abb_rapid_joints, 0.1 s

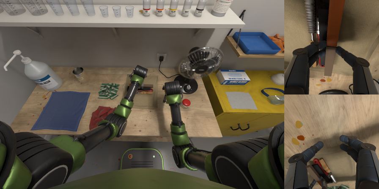R joints -10 2 121 -16 -85 -159, 506 -179 981, 0 0 -100, -96 27 0, 38, tips 0 -28 145, 12 27 147, -12 27 147. L joints -23 26 81 -15 -70 -158, 649 9 952, 0 0 -100, 100 -2 0, 19, tips 0 17 145, 12 -19 147, -12 -19 147. Torso joints 686. Base. Head 0 58. Camera 103 -1 1677, 53 0 -85, 0 -100 0
T_ROB_R: MoveAbsJ [-9.7,1.7,120.5,-15.9,-84.8,-158.7], vmax, fine, tool0;
T_ROB_R: g_MoveTo 38.1;
T_ROB_R: Set_thumb [0.0,-28.2,145.5];
T_ROB_R: Set_index [11.5,27.0,146.5];
T_ROB_R: Set_middle [-11.5,26.9,146.7];
T_ROB_L: MoveAbsJ [-23.1,26.4,81.3,-15.2,-70.1,-157.6], vmax, fine, tool0;
T_ROB_L: g_MoveTo 18.9;
T_ROB_L: Set_thumb [0.0,17.0,145.3];
T_ROB_L: Set_index [11.5,-18.7,147.0];
T_ROB_L: Set_middle [-11.5,-19.2,146.7];
Set_torso [686.0];
Set_base [0.0,0.0,0.0];
Set_head [0.0,58.0];

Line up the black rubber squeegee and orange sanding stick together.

T_ROB_R: Set_thumb [0.0,-28.5,145.4];
T_ROB_R: Set_index [11.5,26.7,146.4];
T_ROB_R: Set_middle [-11.5,27.0,146.7];
T_ROB_L: MoveAbsJ [-23.5,25.2,82.5,-15.4,-70.4,-157.3], vmax, fine, tool0;
T_ROB_L: g_MoveTo 4.1;
T_ROB_L: Set_thumb [0.0,4.2,140.8];
T_ROB_L: Set_index [11.5,-7.7,143.6];
T_ROB_L: Set_middle [-11.5,-8.6,142.5];
Set_base [0.0,-0.1,0.0];
